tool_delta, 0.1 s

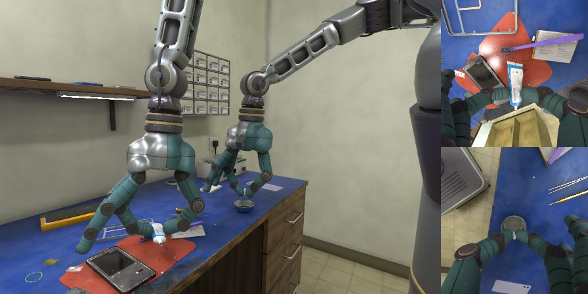R 85 259 774, -6 100 2, -93 -7 36, 2, tips 0 -18 230, 37 125 232, 0 13 233, -37 124 232. L -145 277 508, -8 99 -8, 94 10 32, 19, tips 0 27 208, 37 -141 224, 0 -20 212, -37 -141 223. Camera 336, 0 14 99, 100 -1 0

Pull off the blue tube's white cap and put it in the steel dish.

R500500521500500500498t500527486m500458476 L500500500500500500485t500497498i500500500m500505498r500500500
